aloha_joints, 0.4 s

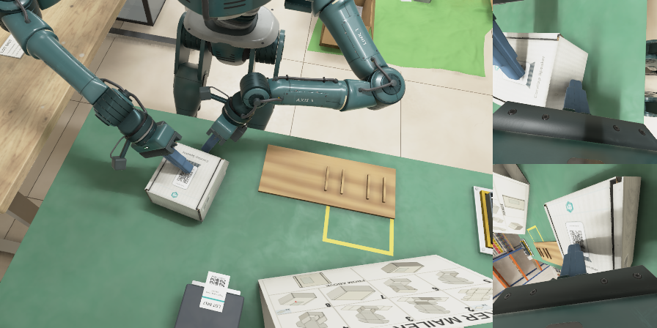R joints 91 27 -105 92 -70 36 -119, 495 42 90, 9 67 -74, -10 -73 -67, 0. L joints 52 47 -69 126 54 -64 -30, 406 63 47, 33 -48 -82, -89 13 -43, 0. Torso joints 361. Base. Camera 849 246 829, -47 -9 -88, -23 97 3
[0.911, 0.814, -1.205, 2.195, 0.946, -1.123, -0.515, 0.00, 1.593, 0.468, -1.834, 1.607, -1.215, 0.627, -2.074, 0.00, 0.361, 0.000, 0.000, 0.000]

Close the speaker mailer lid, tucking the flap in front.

[0.918, 0.780, -1.211, 2.109, 0.968, -1.102, -0.563, 0.00, 1.587, 0.461, -1.838, 1.598, -1.215, 0.630, -2.075, 0.00, 0.361, 0.000, 0.000, 0.000]
